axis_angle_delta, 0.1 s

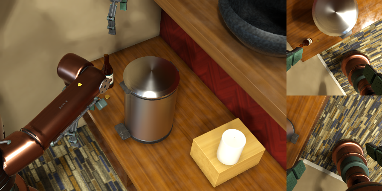R 502 91 565, 0 0 -100, 0 -100 0, 138. L 493 527 654, 0 0 -100, 0 -100 0, 138. Camera 836 -569 1582, -13 63 -76, 97 24 3

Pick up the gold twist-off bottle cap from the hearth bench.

right position: 0.0 0.0 -0.1
left position: 0.1 0.0 -0.1
